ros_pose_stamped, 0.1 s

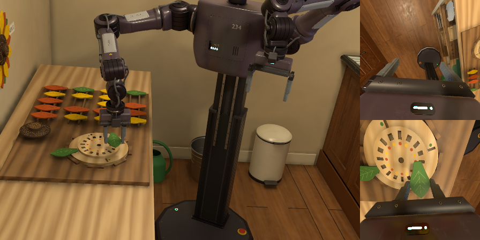R 483 -286 101, -1 0 -100, -57 82 0, 52. L 455 235 422, 0 0 -100, 0 -100 0, 110. Base. Camera 1788 412 980, -84 -29 -46, -37 92 10
right_pose: {position: {x: 0.4835, y: -0.2856, z: 0.1008}, orientation: {x: 0.298, y: -0.954, z: -0.001, w: 0.003}}
right_gripper: {position: 0.0525}
left_pose: {position: {x: 0.4547, y: 0.2350, z: 0.4220}, orientation: {x: -1.000, y: 0.000, z: 0.000, w: 0.001}}
left_gripper: {position: 0.1100}
base: {forward: 0.0000, left: 0.0000, turn_left: 0.000}

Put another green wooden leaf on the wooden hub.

right_pose: {position: {x: 0.5318, y: -0.2681, z: 0.0978}, orientation: {x: 0.376, y: -0.927, z: 0.001, w: 0.000}}
right_gripper: {position: 0.0412}
left_pose: {position: {x: 0.4544, y: 0.2358, z: 0.4215}, orientation: {x: -1.000, y: 0.000, z: 0.000, w: 0.001}}
base: {forward: -0.0002, left: 0.0000, turn_left: 0.000}
